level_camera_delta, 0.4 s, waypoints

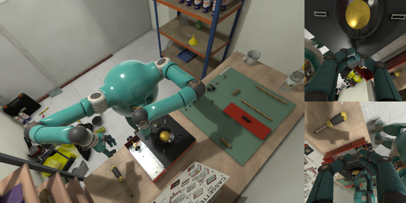R -305 771 241, 25 96 7, -33 2 95, 17, tips 0 -18 145, 12 17 147, -12 16 146. L -132 838 337, 1 100 7, -8 7 -99, 0, tips 0 7 145, 12 -7 146, -12 -7 146. Base. Camera 972, -11 83 54, 99 13 0

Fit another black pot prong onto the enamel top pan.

R500500500500499500499t500500500i500501500m500501500 L500506500500499501500t500486492i500511495m500511495 B500500500
